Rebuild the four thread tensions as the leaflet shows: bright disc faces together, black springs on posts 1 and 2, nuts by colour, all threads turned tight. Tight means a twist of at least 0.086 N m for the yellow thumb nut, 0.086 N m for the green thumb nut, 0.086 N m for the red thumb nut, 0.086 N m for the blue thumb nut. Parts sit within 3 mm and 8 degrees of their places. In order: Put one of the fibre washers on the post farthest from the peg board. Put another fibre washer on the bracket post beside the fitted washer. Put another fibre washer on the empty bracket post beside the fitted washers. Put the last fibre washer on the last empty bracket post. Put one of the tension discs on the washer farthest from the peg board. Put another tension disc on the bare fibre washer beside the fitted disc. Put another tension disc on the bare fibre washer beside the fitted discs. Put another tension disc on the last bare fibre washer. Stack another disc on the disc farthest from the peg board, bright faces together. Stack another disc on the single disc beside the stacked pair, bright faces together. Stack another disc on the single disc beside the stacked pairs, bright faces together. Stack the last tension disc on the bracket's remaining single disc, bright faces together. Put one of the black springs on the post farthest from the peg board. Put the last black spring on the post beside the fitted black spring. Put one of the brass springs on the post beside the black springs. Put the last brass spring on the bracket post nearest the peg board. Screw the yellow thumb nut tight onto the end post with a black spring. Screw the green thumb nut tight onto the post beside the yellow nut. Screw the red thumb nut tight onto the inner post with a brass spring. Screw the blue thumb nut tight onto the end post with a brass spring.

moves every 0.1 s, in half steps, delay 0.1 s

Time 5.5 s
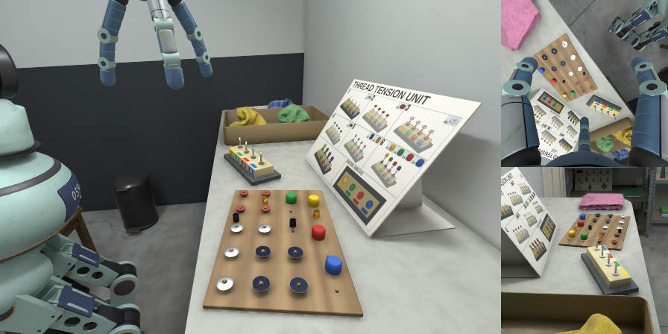C525 R470503335500600500456500590142t500418647i571541647m429541647e395411370

hold
B503498500
B509493500
B513489500
B511490500
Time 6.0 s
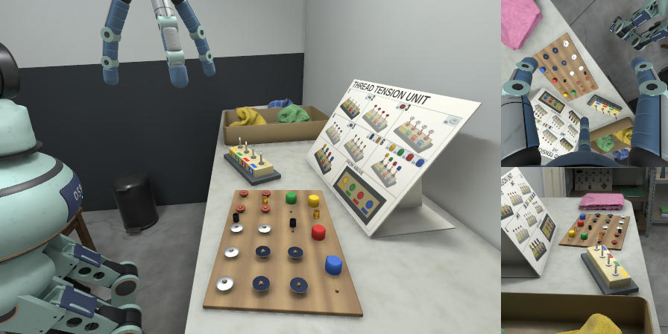C525 R473502335500600500456501590142t500418647i571541647m429541647e397411369

hold
hold
hold
hold
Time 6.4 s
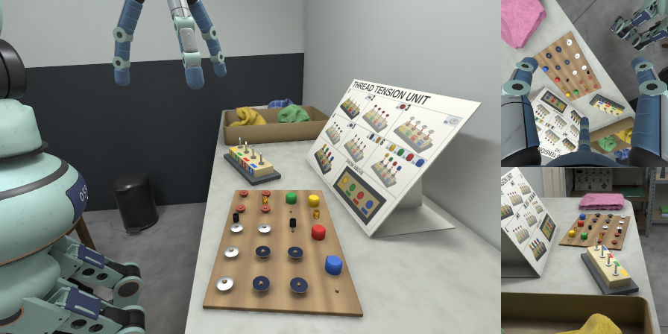C525 R476503334500600500456500590142t500418647i571541647m429541647e401411368

hold
hold
hold
hold
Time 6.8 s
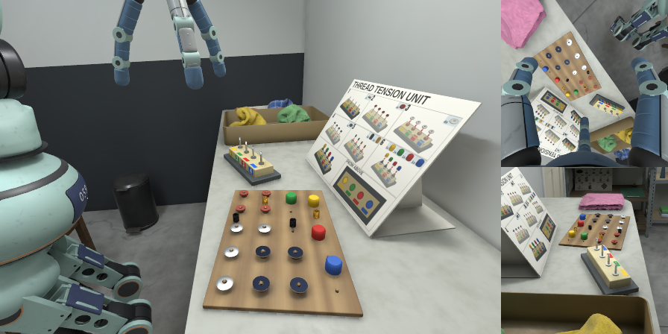C525 R476503334500600500456500590142t500418647i571541647m429541647e401411368

hold
hold
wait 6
R502498504500502500500t500503500i497498500m503498500
R503500511500504500500t500512500i490494500m510494500
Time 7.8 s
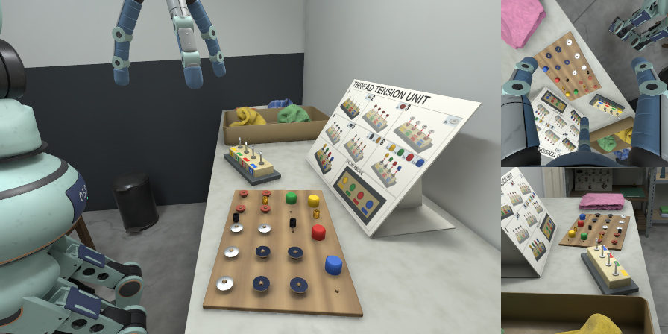C525 R476503334500600500456500590142t500418647i571541647m429541647e401411368

R507518526500508500500i490494500m510494500
R512542541500510500500t500510499i491495499m509495499
R519570557500510500500t500507500i491495500m509495500
R521590568500510500500t500505500i490495500m510495500
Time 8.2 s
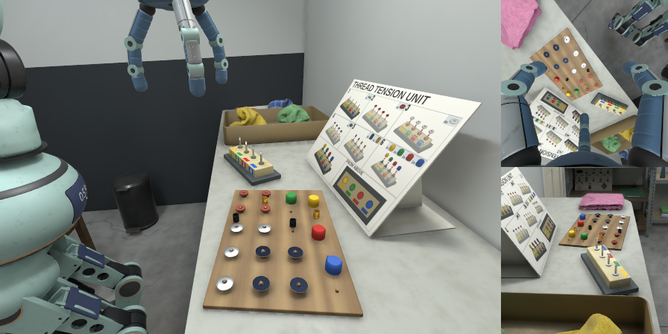C525 R477507339500600500461500592122t500431647i560534647m440534647e402411369

R521600575500510500500t500505500i490494500m510494500
R521602575501510498500t500506500i490494500m510494500
R523602573501510498500t500508500i490494500m510494500
R523606573501510498500t500508500i490494499m510494499
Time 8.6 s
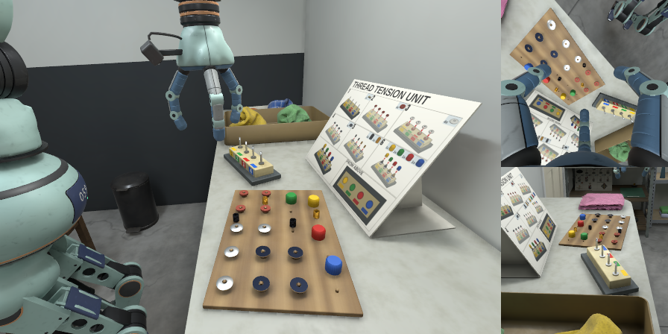C525 R482528355499600499468500595099t500438647i548528647m452528647e412416371

R523606573501510498500t500509500i490494495m510494495
R521604572501510498500t500509500i490494491m510494491
R522604570501510498500t500509500i488493487m512493487
R521604568501510498500t500511495i490494491m510494491
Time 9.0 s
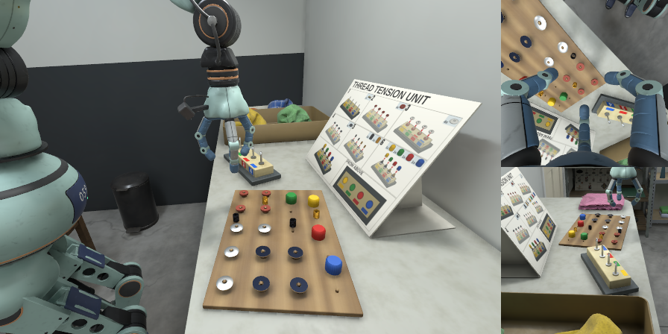C525 R487552371499600499476501597071t500449647i535520642m465520642e427426376

R519598559501510498500t500512491i491495495m509495495
R516588550501510498500t500512488i497499498m503499498
R510564530501508498500t500512490i496498499m504498499
R504540512501506498500t500509495
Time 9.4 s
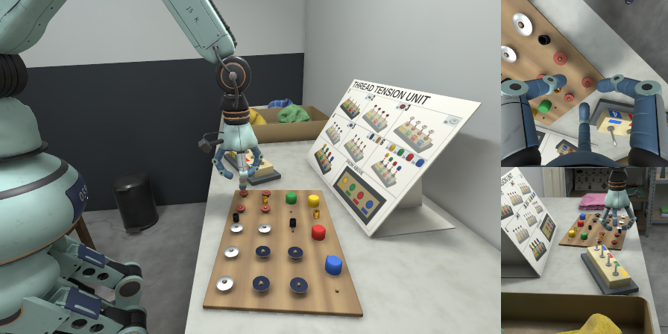C525 R491575385499600499484501599043t500466636i524514633m476514633e441442384

R502520504t500507498i498499500m502499500
R502508501t500497503i497498499m503498499
R500502500t500501500i490494494m510494494
Rt500499499i501500500m499500500
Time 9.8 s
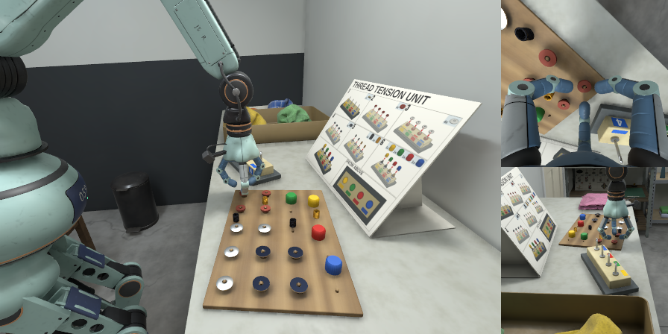C525 R491579386500600500486500599035t500472634i521512632m479512632e442444384

R500500500t500504498i503502502m497502502
hold
hold
R502508501
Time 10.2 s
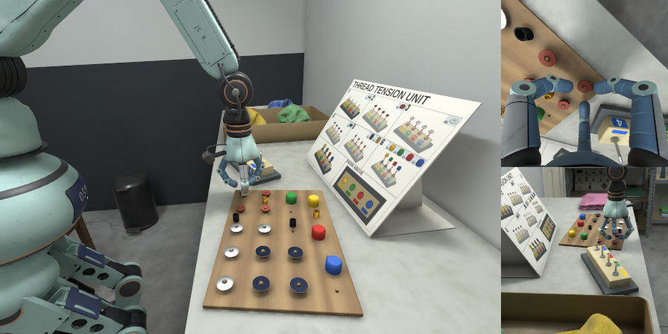C525 R491579386500600500486500599034t500474633i521512632m479512632e442444384

R501516503
R501522503
R500524500
R500518500
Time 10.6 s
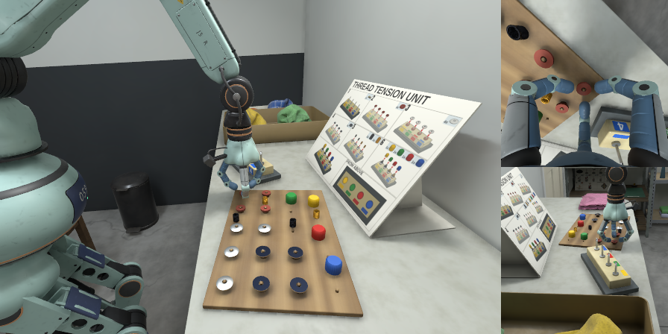C525 R491582386500600500486500599034t500475633i521513633m479513633e444446384

R500508500
R500502500
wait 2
Rt500506500i496497500m504497500
hold
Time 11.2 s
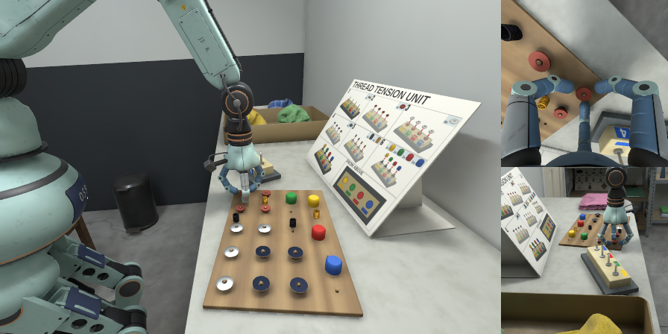C525 R491584386500600500486500599034t500475633i521513633m479513633e445448384

Ri495497500m505497500
Rt500503500i495497500m505497500
Rt500503500i495498500m505498500
Rt500501500i499500500m501500500
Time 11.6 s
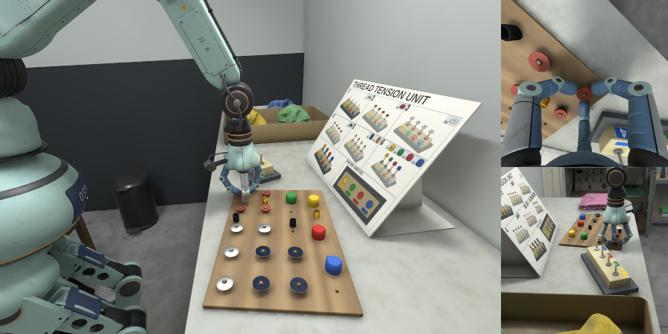C525 R491584386500600500486500599023t500481633i517509633m483509633e445448384

Rt500500498i497498497m503499497
Rt500502498i495497496m505497496
R500494500t500502498
R500480500m504498498
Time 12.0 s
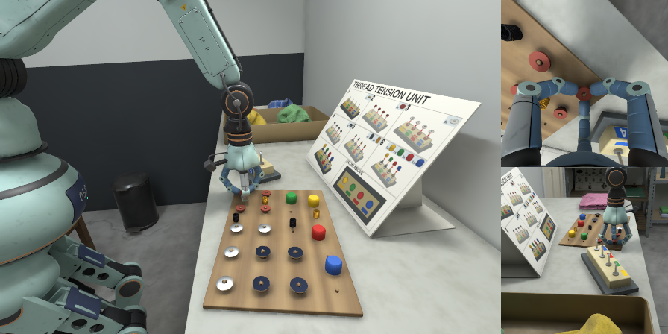C525 R491584386500600500486500599020t500481632i515508632m485509632e445448384

R499466509500502500500i496498498
R498456525500504500500
R496454554500506500500
R493456586500508500500
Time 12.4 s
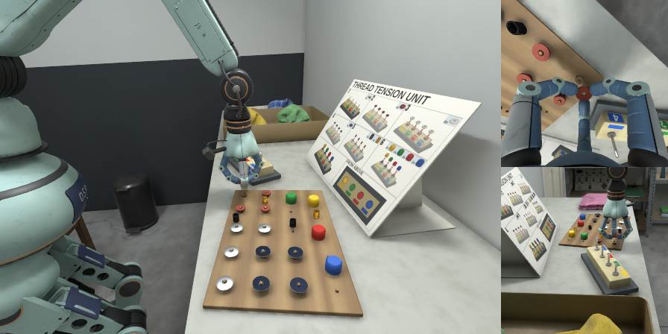C525 R491576390500600500488500599020t500481632i515508632m485508632e442443385

R493460609500508500500
R492464622499508502500
R492468625500508500500
R491472627502510501500
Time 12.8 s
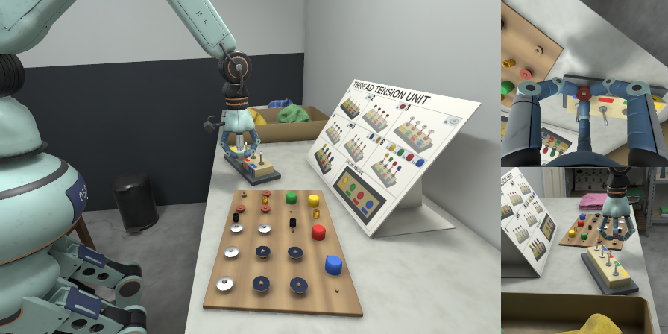C525 R490568414500600499494501600020t500481632i515508632m485508632e436439396

R491476627502510501500
R493480628502508501500
R493488613502508501500
R493498597502510501500
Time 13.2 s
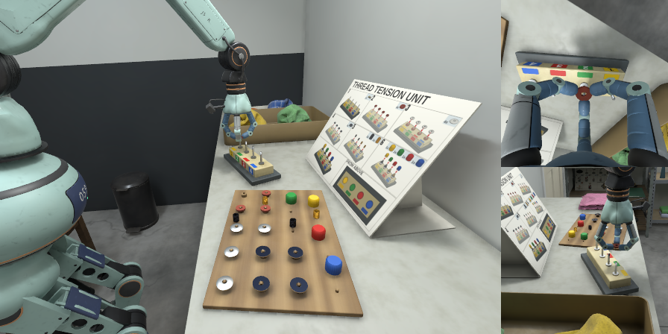C525 R488563442500600499501501600020t500481632i515508632m485508632e432441408

R496506571503508499500
R497516538501506498500
R499516513
R501510503
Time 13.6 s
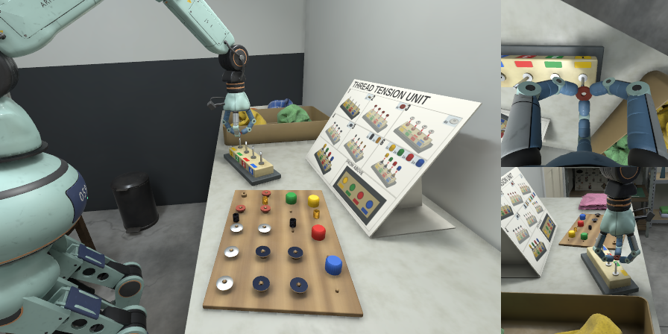C525 R487565455500600499507501600020t500481632i515508632m485508632e432446416

R500504500502500501500
hold
hold
Ri497497498m503497498
hold
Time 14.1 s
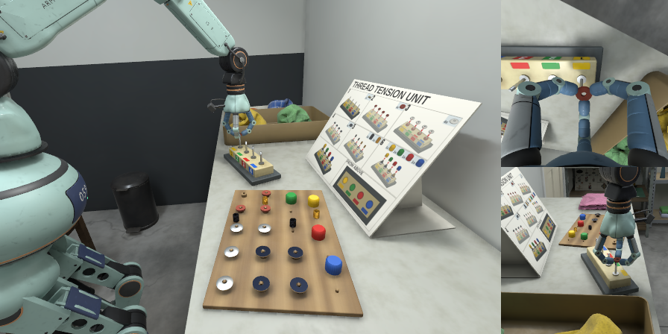C525 R487566455500600500507500600020t500481632i515508632m485508632e432447417

hold
R503500495
R505500492
R503502495
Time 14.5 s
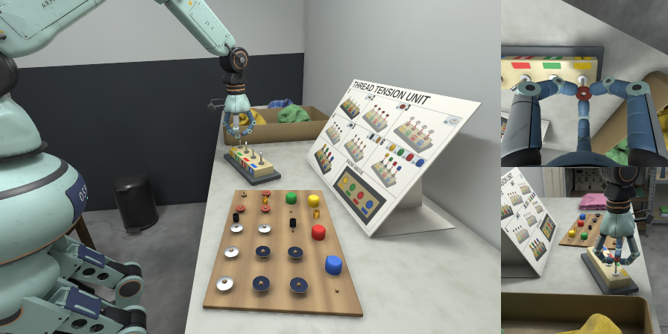C525 R487566455500600500507500600020t500481632i516508632m484508632e432447416

hold
R500504500
R500506500
R500508500
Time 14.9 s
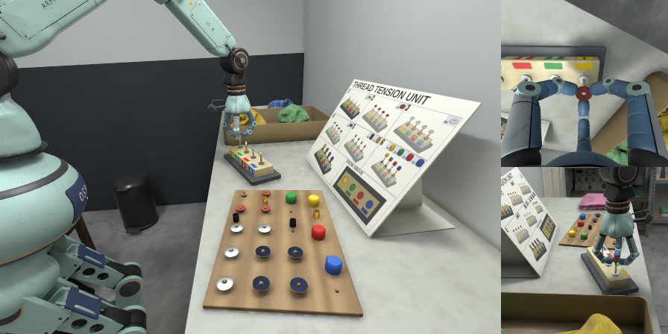C525 R487566454500600500507500600020t500481632i516508632m484508632e432447416

R502510501
R502508501
hold
hold
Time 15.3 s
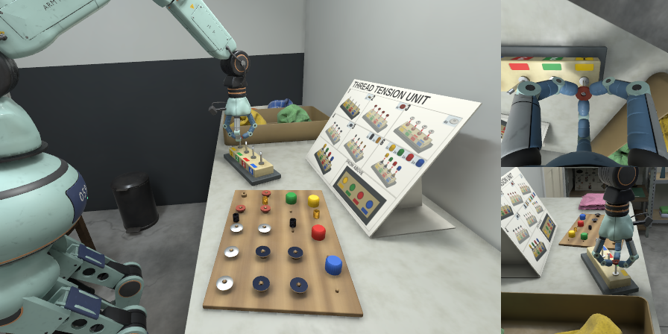C525 R487568454500600500507500600020t500481632i516508632m484508632e433449416

R500510500
R500520500
R500528500
R500530500
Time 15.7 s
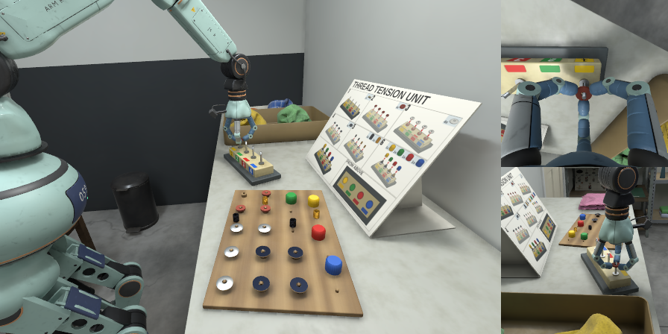C525 R487572454500600500507500600020t500481632i516508632m484508632e434451417

R500524500
R500514500
hold
hold
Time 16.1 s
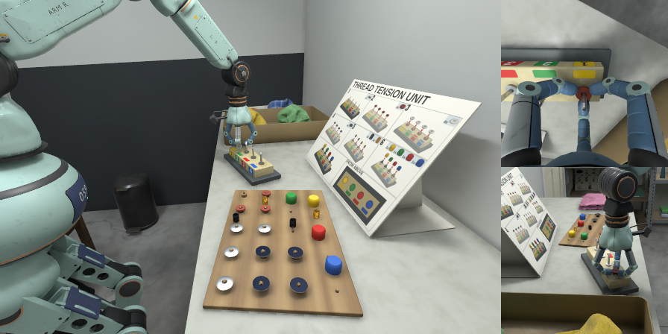C525 R487575454500600500507500600020t500481632i516508632m484508632e435453418

hold
Rt500501499i498499499m502499499
R500500500500502500500t500501500i499500500m501500500
Rt500498500i502501500m498501500
R500498500t500496500i504502500m496502500
R500486500t500494501i506503500m494504500
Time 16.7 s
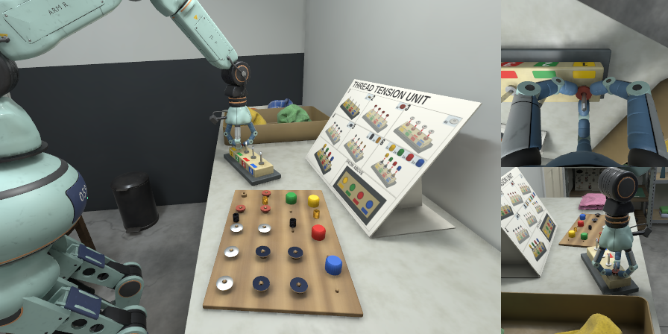C525 R487575454500600500508500600022t500480632i516508633m484508632e435453418

R500470500t500496500i505503500
R501448498i503503500
R501432494500504500500m499501500
R504444474500508500500i500501500
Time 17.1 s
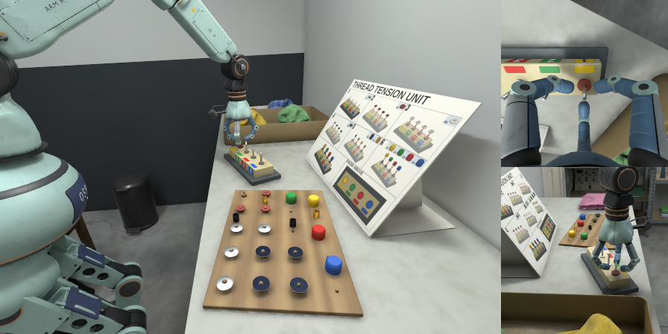C525 R488569454500600500508500600034t500475632i522512632m478512632e433449417

R510462447500510500500
R518482415499510502500
R521496391499510502500
R524506378500510500500
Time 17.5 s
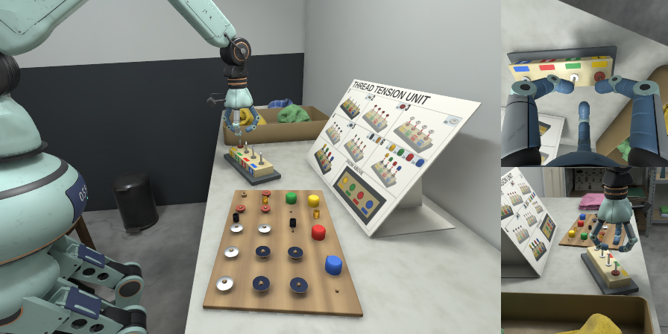C525 R490560443500600500515500599035t500474632i522513632m478512632e432441409

R525514374498510499500
R524518376498510499500
R525522374500510500500
R525526377500510500500
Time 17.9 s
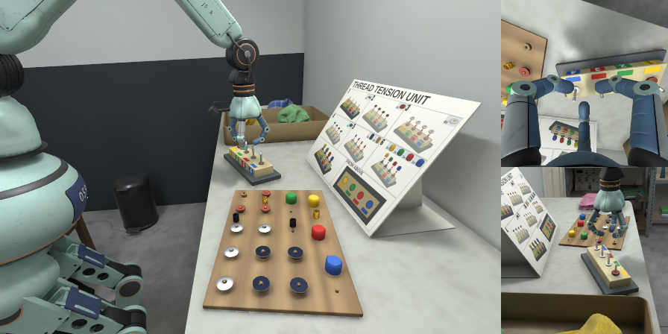C525 R496563412500600500523499597035t500474632i522513632m478512632e437439393

R524528376497510501500
R525530377497512501500
R523534380498512499500
R522536389498510499500
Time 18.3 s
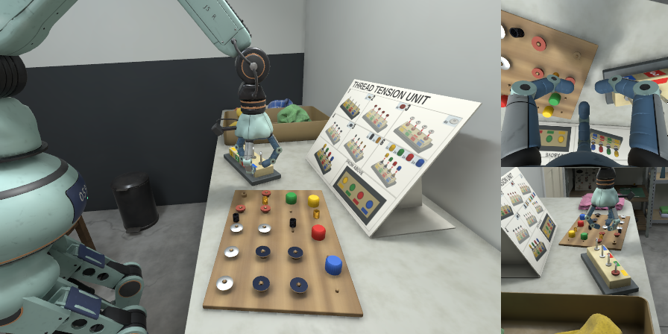C525 R501568388499600500530500595035t500474632i522513632m478512632e441442384

R519536410498510499500
R512534444498508499500
R505528473498506499500
R503516492
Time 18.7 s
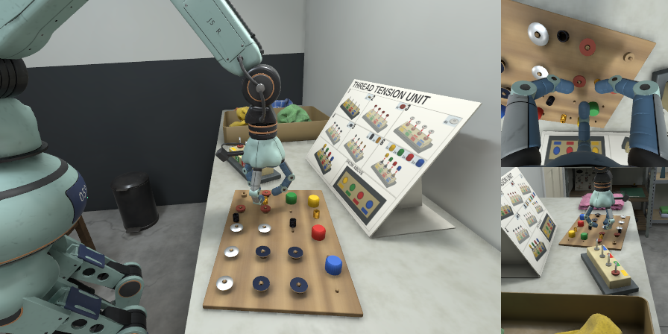C525 R505576369500600500537500593035t500474632i522513632m478512632e447449374

R501506498
R500502500500500500500
hold
hold
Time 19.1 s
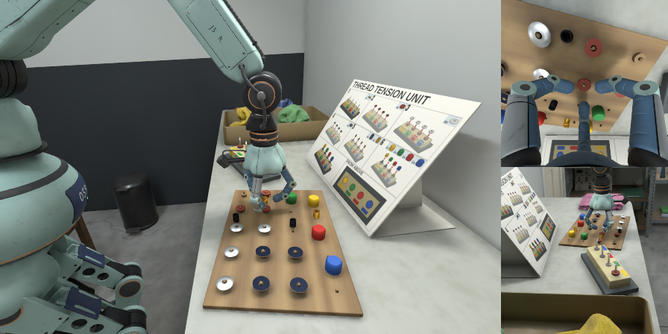C525 R505579367500600500538500592035t500474632i522513632m478512632e447450373

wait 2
R500508500
R500518500
R500524500
R500526500
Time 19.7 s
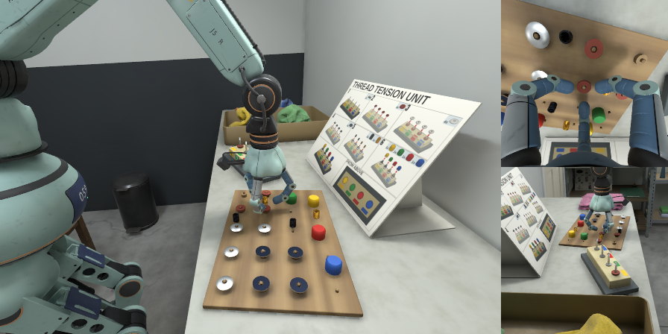C525 R505580367500600500538500592035t500474632i522513632m478512632e448452373

R500520500
R500510500
hold
hold
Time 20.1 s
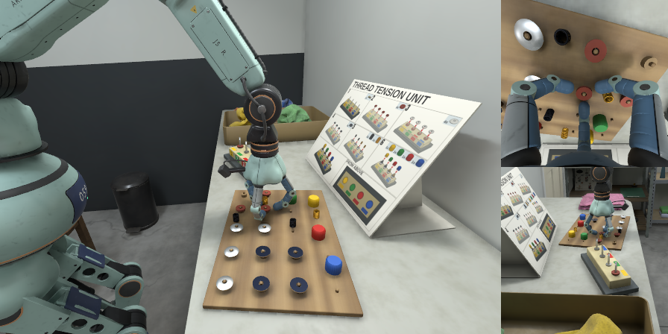C525 R505584367500600500538500592035t500474632i522513632m478512632e450454373

hold
Rt500505500i496498500m504498500
hold
Ri496498500m504498500
Rt500503500i496498500m504498500
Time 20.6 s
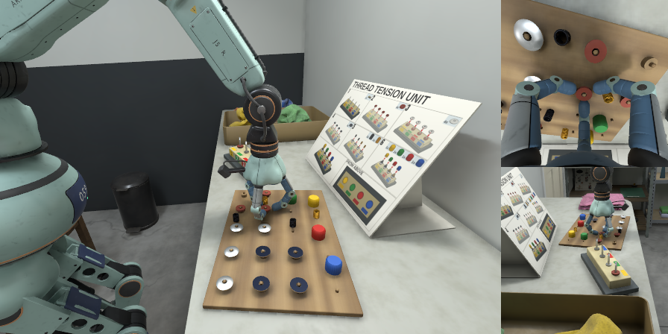C525 R505584367500600500538500592027t500479632i519511633m481510633e450454373

Rt500503500i496498500m504498500
Ri496497500m504498500
Rt500499500i499500500m501500500
Rt500501499i497498498m503498498
